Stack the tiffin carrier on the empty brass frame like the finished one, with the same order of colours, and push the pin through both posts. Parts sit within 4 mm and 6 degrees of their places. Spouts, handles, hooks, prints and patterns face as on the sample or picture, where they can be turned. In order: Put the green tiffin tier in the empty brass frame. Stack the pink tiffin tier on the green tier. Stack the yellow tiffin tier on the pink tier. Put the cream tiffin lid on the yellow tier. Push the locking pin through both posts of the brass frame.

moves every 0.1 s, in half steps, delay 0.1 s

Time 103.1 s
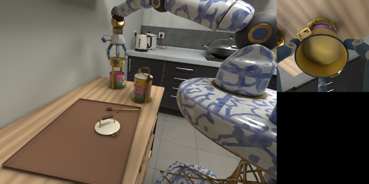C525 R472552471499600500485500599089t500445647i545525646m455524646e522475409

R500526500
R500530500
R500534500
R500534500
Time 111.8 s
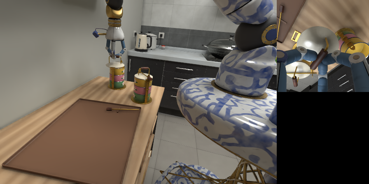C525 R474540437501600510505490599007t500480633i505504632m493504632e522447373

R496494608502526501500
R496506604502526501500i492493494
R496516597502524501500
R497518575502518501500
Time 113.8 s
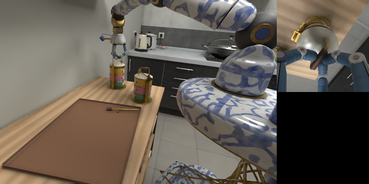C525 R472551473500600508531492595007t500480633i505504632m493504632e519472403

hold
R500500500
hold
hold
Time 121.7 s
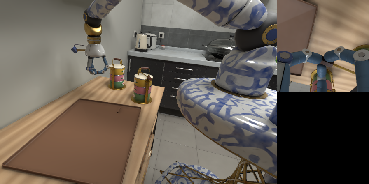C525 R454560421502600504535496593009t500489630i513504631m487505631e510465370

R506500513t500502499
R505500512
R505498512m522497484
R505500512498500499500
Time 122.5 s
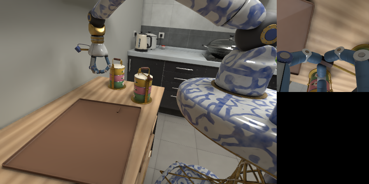C525 R455560425500600499536501593010t500489631i513504631m487505631e511465376

R505500512475500511500
R505498512483500507500t500502498
R505498512491500503500
R504502514
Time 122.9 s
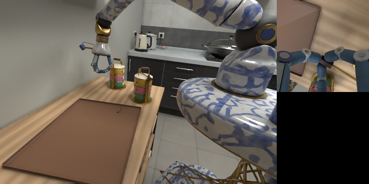C525 R456560426493598480535521591010t500488632i513504631m487505631e513466386

R504502508
R503500503
Rt500503497
R501500503
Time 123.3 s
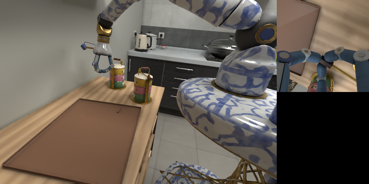C525 R456560428492597479534522591011t500487632i513504631m487505631e514467388

hold
R504500508
R505500512
R505500516
R505502516
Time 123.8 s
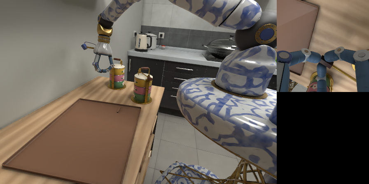C525 R456560429492597479534522591011t500487632i513504631m487505631e514467389

R506502515
R506500515
R507500517
R507500517
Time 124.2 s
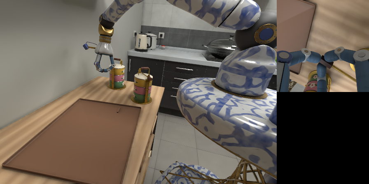C525 R457560432492597479534523591011t500487632i513504631m487505631e514468391

R507500517
R507500517
R507500517
R505500516
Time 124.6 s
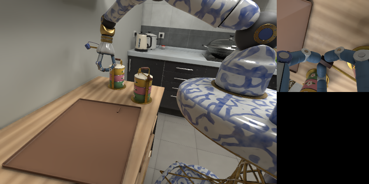C525 R459560435492597479534523591011t500487632i513504631m487505631e515469393

R505500512
hold
hold
hold
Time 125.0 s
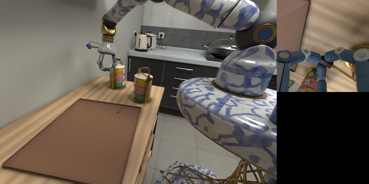C525 R459560437492597479534523591011t500487632i513504631m487505631e515470394

R504502508
R506502513
R507502517
R508502520
R508502520
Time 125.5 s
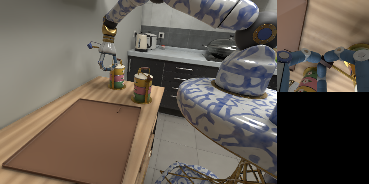C525 R460560439492597479534523591011t500487632i513504631m487505631e516470395

R508500520
R508500520
R508502521
R508502521
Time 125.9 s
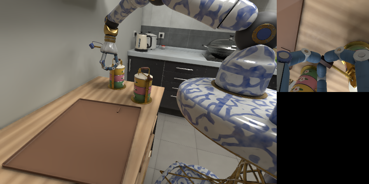C525 R462560443492597479534523591011t500487632i513504631m487505631e516472398

R508502520
hold
hold
hold
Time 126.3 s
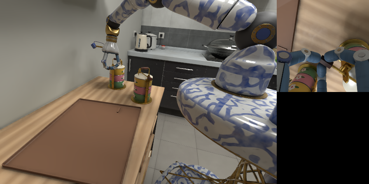C525 R463561446492597479534523591011t500487632i513504631m487505631e517473400

R503500505
R503500505498502499500t500504497
hold
R501500503
hold
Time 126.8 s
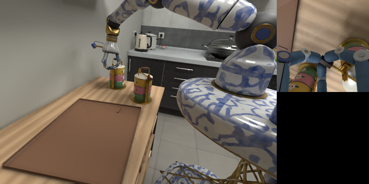C525 R463560447492597479535523591011t500487632i513504631m487505631e517473401

hold
R504502508e497508501
R508502515500498500500
R507502517
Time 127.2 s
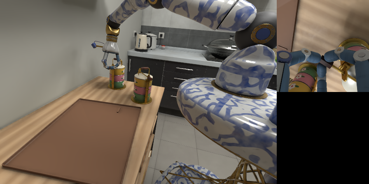C525 R463560447492597479535523591011t500487632i513504631m487505631e517474401

R508502520m522499484
R506502519
R507502517
R509502518i478499485
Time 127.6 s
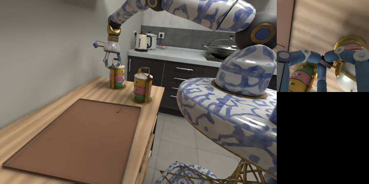C525 R464560450492597479534523591011t500487631i513504631m487505631e518476403

R506502519
R505502512
hold
hold
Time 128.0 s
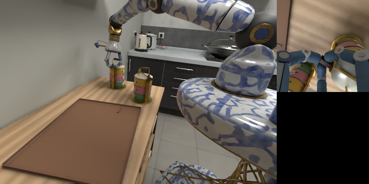C525 R465560453492597479534523591010t500487631i513504631m487505631e519477405

Rt500503498i483496488m516496488
R502504501t500501499i494500497m506499497
Rt500499500i500501500m500501500
R500502500t500499500i501501501m499501501
Rt500498500i502502501m498502501
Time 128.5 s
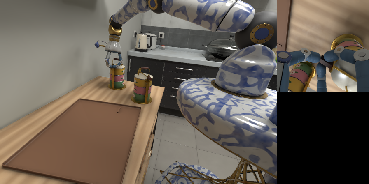C525 R465560453492597479534523591012t500486632i514504631m487504631e519477405

R500502500t500498499m498502500
R501502498t500494500i505505501m495505501
R501498498t500489501i511509501m489509501
R500484500t500485502i514512501m487510501
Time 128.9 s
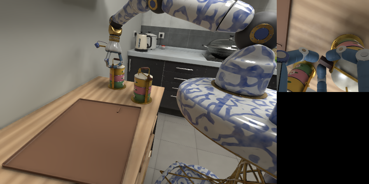C525 R466560453492597479534523591021t500482632i517507632m483507632e519477405

R500466500t500488502i510508501m491507501
R496442492t500493501
R495426484t500498499i501501500
R493422477
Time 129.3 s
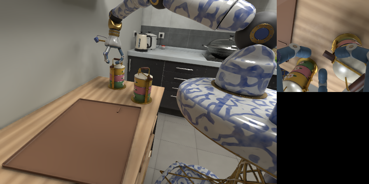C525 R465551452492597479534523591048t500468634i528516633m473515633e519473404

R490426474
R491442476
R495462482
R497482491t500500501
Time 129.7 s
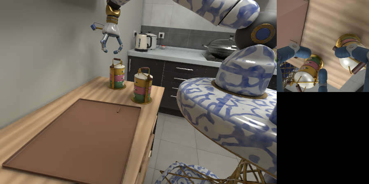C525 R463537447492597479534523591048t500468632i528516633m473516633e520465399

hold
hold
hold
hold
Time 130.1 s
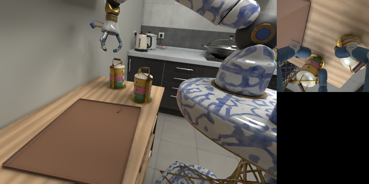C525 R463536446492597478534523591048t500468633i528516633m473516633e521464399

hold
hold
hold
hold
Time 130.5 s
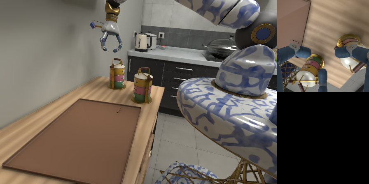C525 R463536446492597478534523591048t500468633i528516633m473516633e521464399

hold
hold
hold
hold
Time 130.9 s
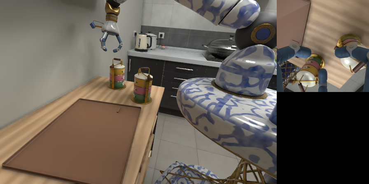C525 R463536446492597478534523591048t500468633i528516633m473516633e521464399

done
